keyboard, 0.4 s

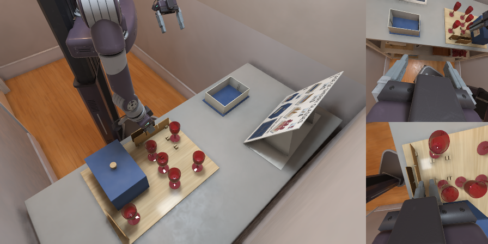R -129 719 524, 23 95 19, 65 0 -76, 14. L -42 544 996, 30 73 -61, -83 -11 -54, 94. Base. Camera 845, 1 79 61, 100 -1 0

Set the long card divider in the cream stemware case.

R> a12 f45 w29
